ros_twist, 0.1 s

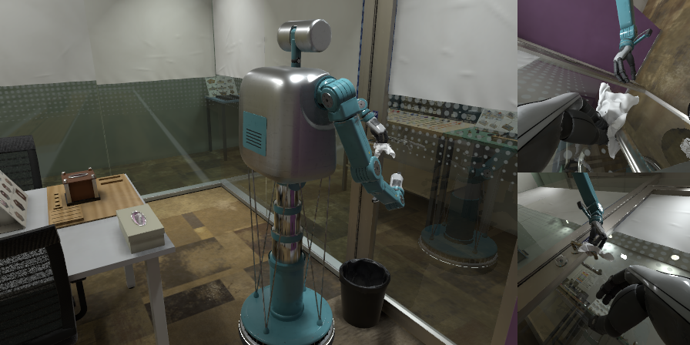R 527 -143 861, 72 48 -50, 42 27 87, 30, tips 15 24 124, 24 69 126, 7 70 125. L 614 42 1008, 42 -1 -91, 3 100 0, 0, tips 13 -42 126, 21 -49 125, 3 -49 127. Base. Camera -866 -1213 1517, 48 81 -34, 86 -52 -2

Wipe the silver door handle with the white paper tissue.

right_twist: {linear: {x: 0.000, y: 0.000, z: 0.000}, angular: {x: 0.00, y: 0.00, z: 0.00}}
right_gripper: {position: 0.030}
right_thumb: {thumb_x: 0.000, thumb_y: 0.000, thumb_z: 0.000}
right_index: {index_x: 0.000, index_y: 0.000, index_z: 0.000}
right_middle: {middle_x: 0.000, middle_y: 0.000, middle_z: 0.000}
left_twist: {linear: {x: 0.007, y: 0.068, z: 0.000}, angular: {x: 0.00, y: 0.00, z: 0.00}}
left_gripper: {position: 0.000}
left_thumb: {thumb_x: 0.000, thumb_y: 0.000, thumb_z: 0.000}
left_index: {index_x: 0.000, index_y: 0.000, index_z: 0.000}
left_middle: {middle_x: 0.000, middle_y: 0.000, middle_z: 0.000}
cmd_vel: {linear: {x: 0.000, y: 0.000}, angular: {z: 0.00}}
